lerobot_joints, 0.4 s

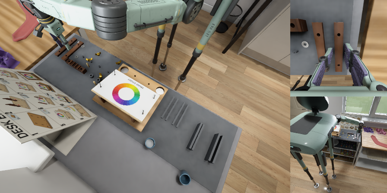R joints 11 106 102 81 73 81 -91, 600 -459 807, 0 0 -100, 3 -100 0, 32. Torso joints 593. Base. Camera 804 170 1375, -34 -18 -92, -57 82 5
{"j1.pos": 11.4, "j2.pos": 105.6, "j3.pos": 102.4, "j4.pos": 81.1, "j5.pos": 72.7, "j6.pos": 80.6, "j7.pos": -91.0, "grip.pos": 27, "t1.pos": 592.6, "forward.pos": 0.0, "left.pos": 0.0, "turn_left.pos": 0.0}

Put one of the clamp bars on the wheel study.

{"j1.pos": 11.4, "j2.pos": 105.6, "j3.pos": 102.4, "j4.pos": 81.1, "j5.pos": 72.7, "j6.pos": 80.6, "j7.pos": -91.1, "grip.pos": 0, "t1.pos": 592.7, "forward.pos": -0.1, "left.pos": -0.1, "turn_left.pos": 0.0}
